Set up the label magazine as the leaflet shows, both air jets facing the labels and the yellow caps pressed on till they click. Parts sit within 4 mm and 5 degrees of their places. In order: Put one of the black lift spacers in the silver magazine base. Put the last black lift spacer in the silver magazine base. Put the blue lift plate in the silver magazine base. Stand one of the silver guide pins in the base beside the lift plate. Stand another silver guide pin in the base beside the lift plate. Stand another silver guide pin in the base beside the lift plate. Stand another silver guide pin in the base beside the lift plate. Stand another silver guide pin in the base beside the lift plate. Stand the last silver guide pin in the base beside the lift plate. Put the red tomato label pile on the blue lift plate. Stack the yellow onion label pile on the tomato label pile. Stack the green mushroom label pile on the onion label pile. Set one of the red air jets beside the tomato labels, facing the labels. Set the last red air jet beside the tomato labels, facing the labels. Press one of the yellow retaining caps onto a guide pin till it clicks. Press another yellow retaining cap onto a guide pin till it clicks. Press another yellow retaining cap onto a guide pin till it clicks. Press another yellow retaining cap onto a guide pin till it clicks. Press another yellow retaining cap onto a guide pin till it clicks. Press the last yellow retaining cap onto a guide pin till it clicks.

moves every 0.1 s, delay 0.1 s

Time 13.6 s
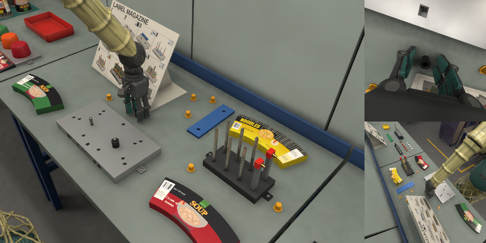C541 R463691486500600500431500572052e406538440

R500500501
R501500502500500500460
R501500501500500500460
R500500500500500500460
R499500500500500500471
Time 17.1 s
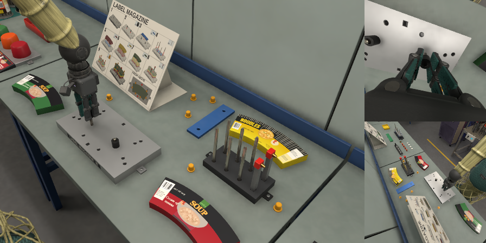C541 R426675466500600500430500572020e381514423

R500512500
R500514500
R500514500
R500511500
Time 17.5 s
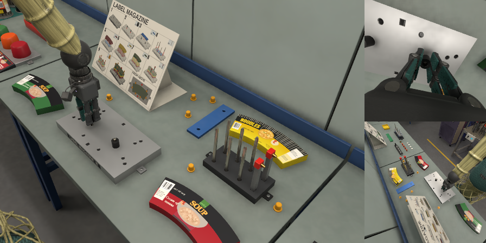C541 R426681466500600500430500572020e386518427

R500507500
R500503500
hold
hold
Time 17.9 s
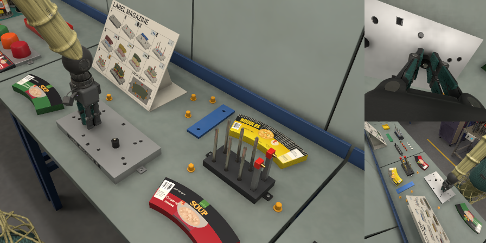C541 R426683466500600500431500572020e387519428

R500500500500500500528
R500499500
R500498500
R500496500
R501488500
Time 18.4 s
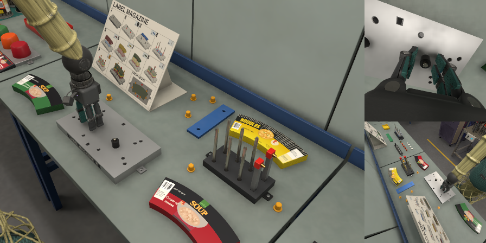C541 R427683466500600500430500572048e386518427

R505479501500500500536
R515472502
R526471504
R537479506
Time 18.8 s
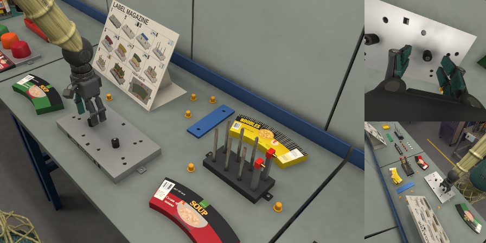C541 R429675466501600500431500572082e384515423

R544489506
R549496507500499500500
R552499507500499500500
R552499507
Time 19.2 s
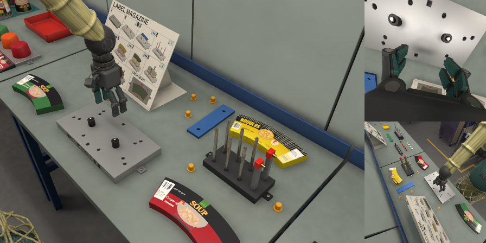C541 R450669469500600500430500571084e396518420

R552499508
R552499508
R552499507
R553499507
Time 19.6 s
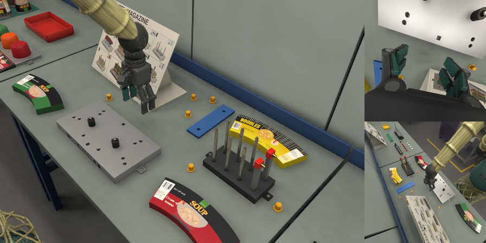C541 R470668471500600500430500571084e406523420

R553499508500499499500
R552500508e528523504
R552500508e527524504
R552499508e528526503
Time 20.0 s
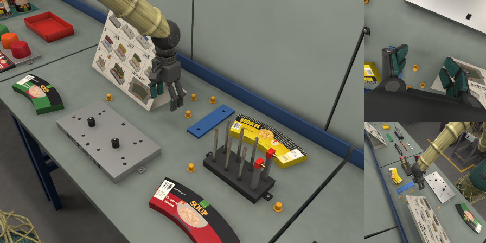C541 R493668474500600499429500571084e419533421

R552499507501500499500e529527502
R550503507
R546508507
R539518506
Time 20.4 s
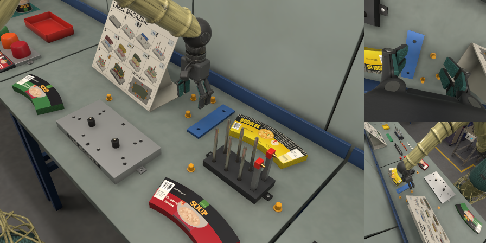C541 R518668477500600500429500571084e435548422

R530528505
R518533503
R508533502
R501529501
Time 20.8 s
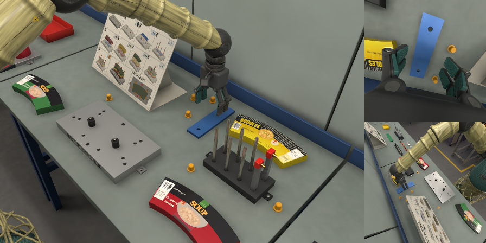C541 R530679479500600500429500571084e442559424

R499525501
R499520500500499500500
R499515500
R499508500
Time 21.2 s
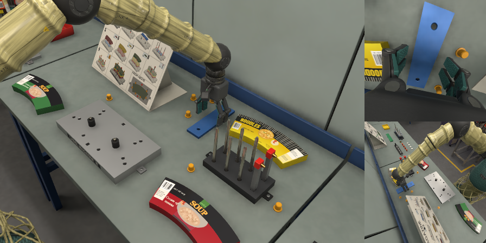C541 R530690479500600500429500570084e445566426

hold
hold
hold
hold
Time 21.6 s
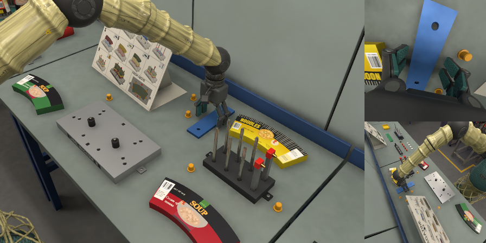C541 R530692479500600500429500570084e445567426

R500499500500500500460
R499499500500500500460
R499499500500500500460
R500500500500500500472
hold
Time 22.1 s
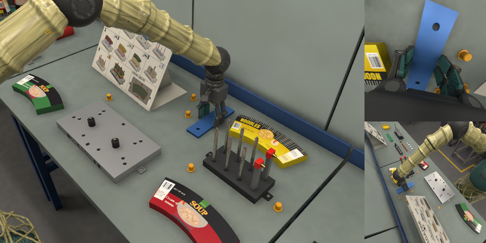C541 R530692479500600500429500570055e445567426

hold
R499494500
R498484500
R492472498500496500500
R481464495500491500500
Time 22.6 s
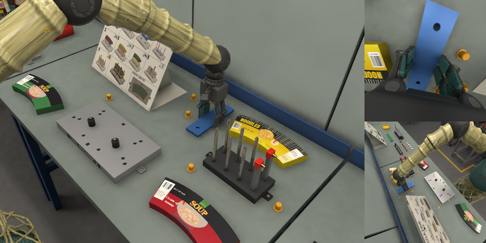C541 R530689479500600500429500570056e444565426

R471466492500486500500
R464475490500483500500
R462484489500482500500
R462487489500482501500
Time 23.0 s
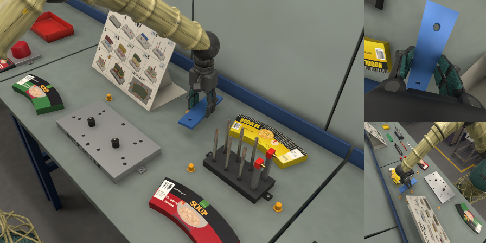C541 R518677476501600500417501555056e437550420

R461486489500482501500
R461486488499481501500
R461487489499481501500
R462488489500482501500
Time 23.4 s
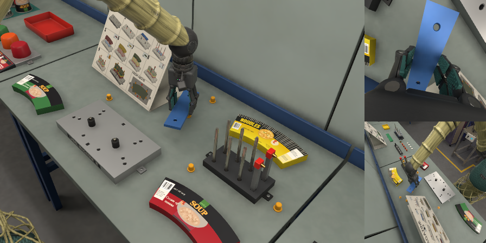C541 R500671470501600500404501527056e429534410

R462487489500482500500
R462486489500482500500
R461486490500481501500
R462487489499482501500
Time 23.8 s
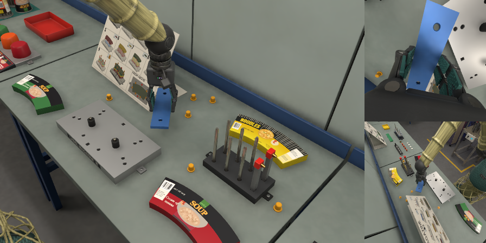C541 R485666466501600501400501503056e423527403

R462488489499482501500
R462487489500481501500
R461487489500481501500
R461487488500482500500
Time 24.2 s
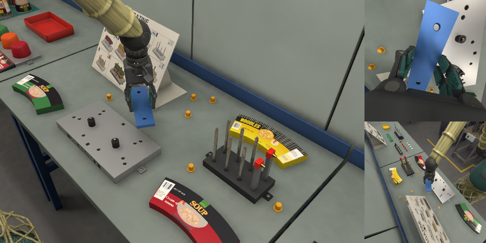C541 R469661462501600500403501475056e417519394

R462489489500482500500
R462492490499482501500e486489483
R463502490499482501500e490493489
R464514490500483501500
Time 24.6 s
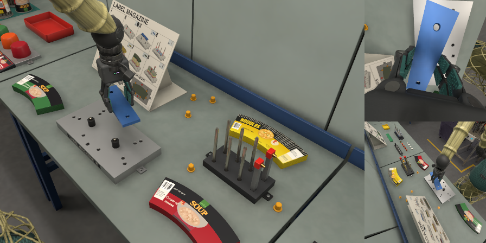C541 R452657457501600500414501449056e410512385

R470524491500486501500
R480532494500490500500
R489532497500494500500
R495523499
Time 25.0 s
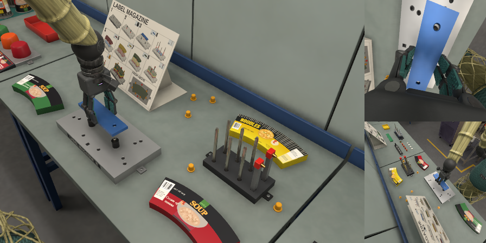C541 R439667453501600500427501432056e411513388

R498511499
R500503499
hold
R500499501
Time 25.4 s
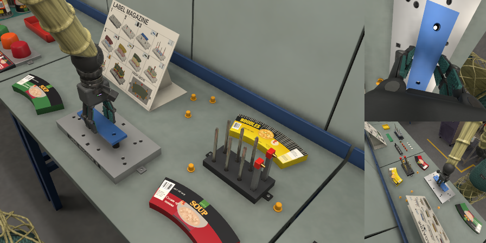C541 R438674453500600500428500430056e413516392

hold
hold
hold
R500502500500501500500
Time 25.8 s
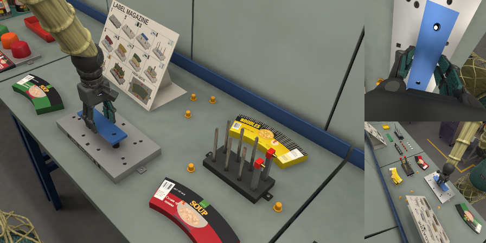C541 R438674453500600500428500430056e413516392

R499506500
R499507501
R499506500
R500505500
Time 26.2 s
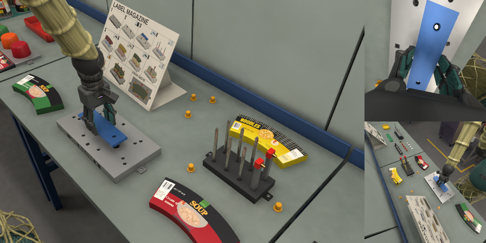C541 R438677453500600500428500431056e414517394

R500505500
R500503501
hold
hold
R499501500500500500524
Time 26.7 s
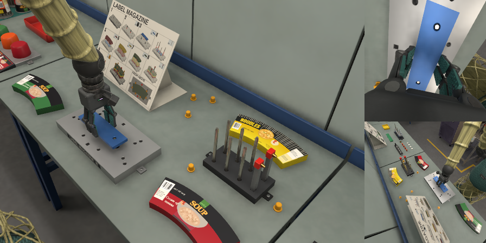C541 R438678453500600500428500431056e414518396

R499500500
R500499500
R500496500
R500488500
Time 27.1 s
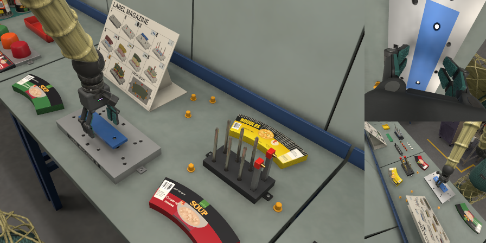C541 R438678453500600500428500431080e414517395

R502481500500500500460
R510479497500500500460
R520481494500500500460
R532483491500500500471
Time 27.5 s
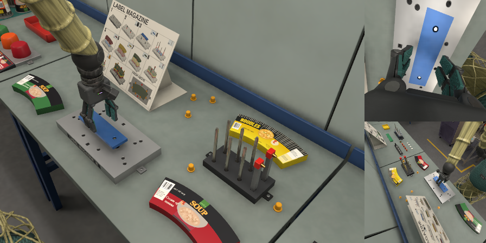C541 R441670452501600501428501431041e414515387

R541484489
R546483487
R547483486
R548483487
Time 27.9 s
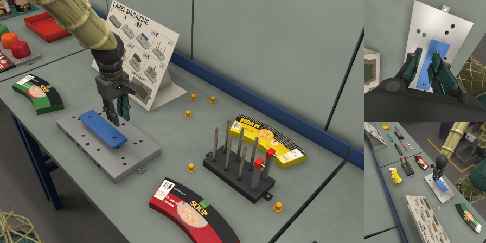C541 R457664448500600501428501431025e419516377

R548483487499500500500
R548482487
R547483487
R547482487
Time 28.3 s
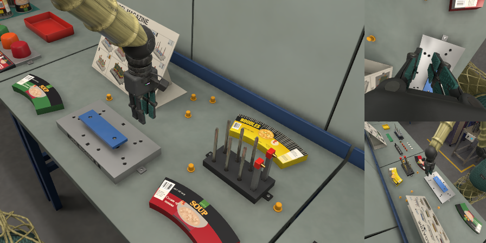C541 R477656442500600500428500431026e426520367

R547482487
R547483487
R547483487
R548483487
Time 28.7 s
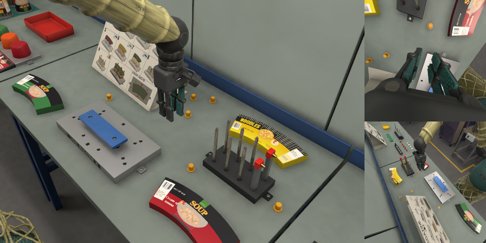C541 R498649436500600500428500431026e432525360

R547483488500499499500
R541488489
R533494491
R523506494
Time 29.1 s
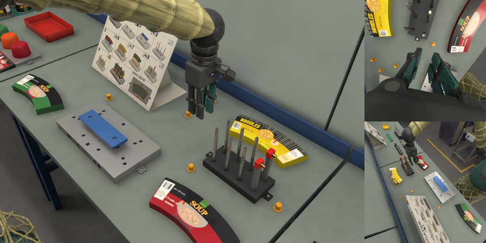C541 R518642430500600500428500430026e439531357

R514516496
R507518498
R502514499
R499506500
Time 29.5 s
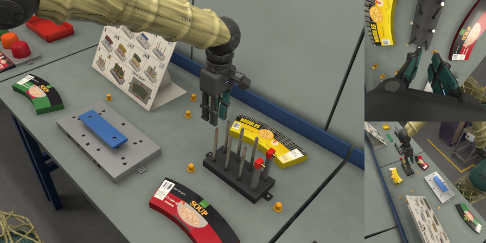C541 R525647428500600500428500430026e443536358

R499501501
R499500501
hold
hold
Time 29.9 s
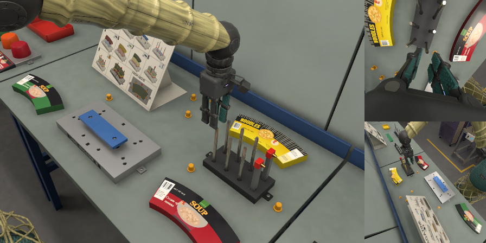C541 R525649428500600500428500430026e444536358

hold
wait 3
R499499501
hold
hold
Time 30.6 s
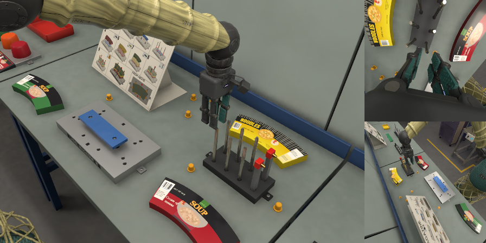C541 R525649428500600500428500430025e444536359

hold
R500508500
R499516500500501500500
R499524500
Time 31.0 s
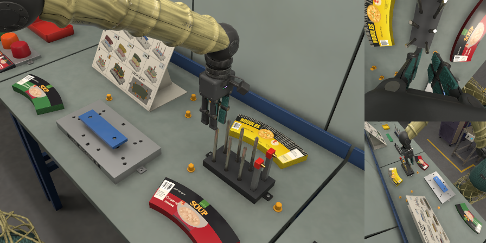C541 R525651428500600500428500430026e444537359

R499525500
R499520500
R500513500
R499506500
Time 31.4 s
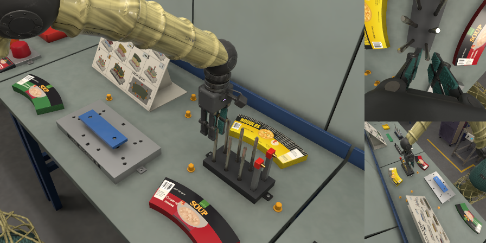C541 R525661428500600500428500431026e448541361

hold
hold
R500499501500500500474
R500500501
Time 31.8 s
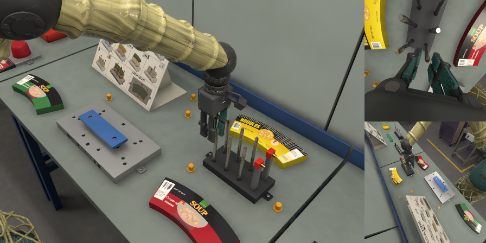C541 R525662428500600500428500431025e448541361

hold
hold
R499498500
R500489500
R499479500
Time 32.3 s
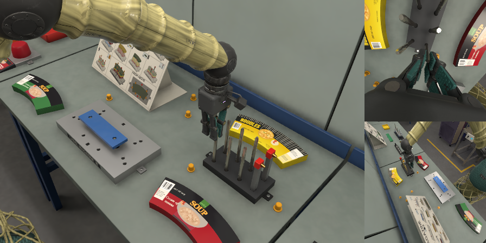C541 R525661428500600500428500431009e447540361

R495473502
R489474505
R479481510
R468489514
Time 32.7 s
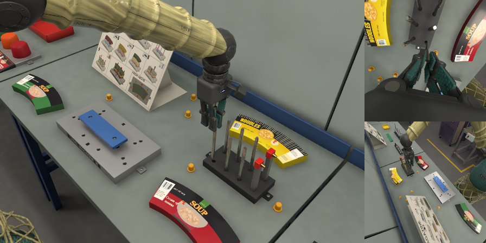C541 R522651429501600500428500431009e442534359

R459493517
R453494520
R452494521
R451494521
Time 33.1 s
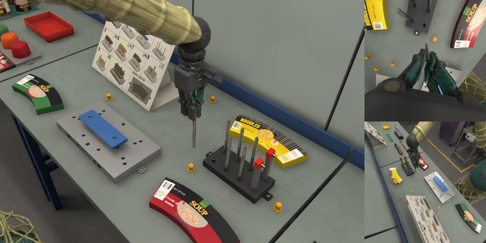C541 R507648436501600500428501431009e436528362

R451494521
R451494521
R451494521
R450494521
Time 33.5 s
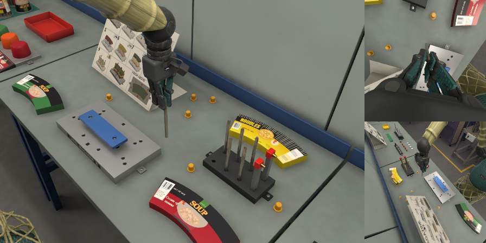C541 R483646446501600500428501431009e423518368

R451494521
R452494521
R452494521
R451495521
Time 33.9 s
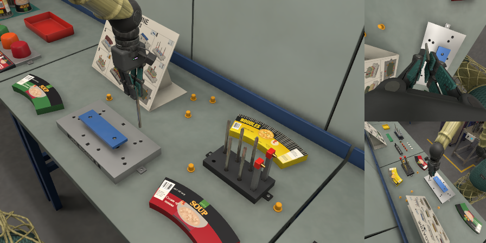C541 R464644454501600500428501431009e415513372

R450496521
R451497522
R452499522
R452500521
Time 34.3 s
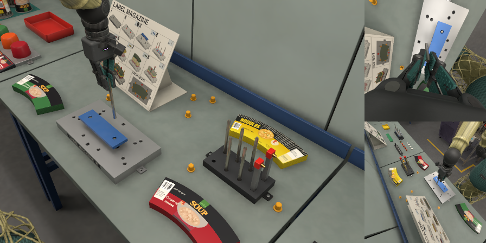C541 R440642464501600500428501431009e401507381

R451500521
R451500521
R455503520
R461507517
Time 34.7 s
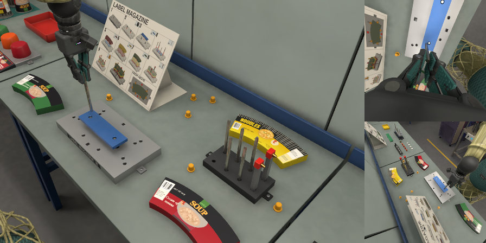C541 R422642472501600500428501431009e393505387

R474514512
R485519508
R493519504
R498514501
